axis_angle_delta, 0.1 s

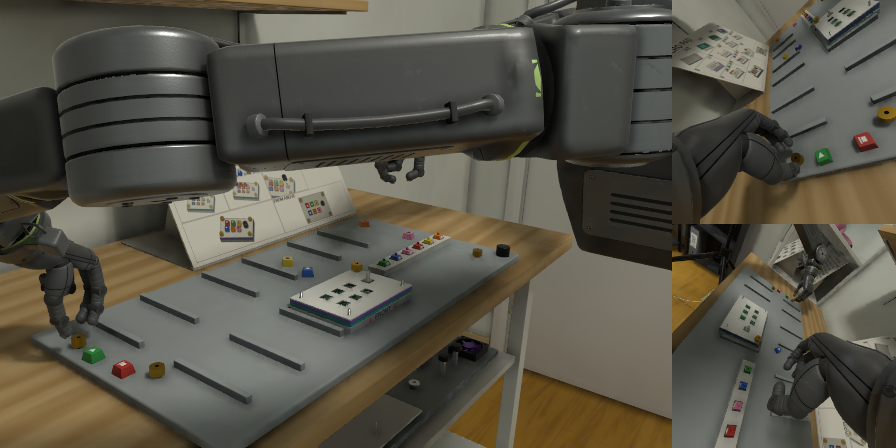R 442 -126 139, 0 0 -100, 34 94 0, 11, tips 15 23 90, 14 56 91, 6 36 62, -8 34 55, -18 33 50. L 563 346 44, 0 0 -100, -34 94 0, 21, tips 13 -22 104, 20 -57 106, 5 -56 105, -9 -34 55, -18 -33 50. Base. Camera -41 673 361, 58 -76 -30, -79 -61 3

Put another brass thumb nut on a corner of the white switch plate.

right position: 0.0 0.0 0.0; rotation: 0.93 0.37 -0.06 0.1; thumb: 0.0 0.0 0.0; index: 0.0 0.1 0.0; middle: 0.0 0.0 0.0; little: 0.0 0.0 0.0
left position: 0.0 0.0 -0.3; gripper: 2.1; thumb: 0.1 0.0 0.0; index: 0.0 -0.1 0.0; middle: 0.0 0.0 0.0; ring: 0.0 0.0 -0.1; little: 0.0 0.0 0.0
base: 0.0 0.0 0.0
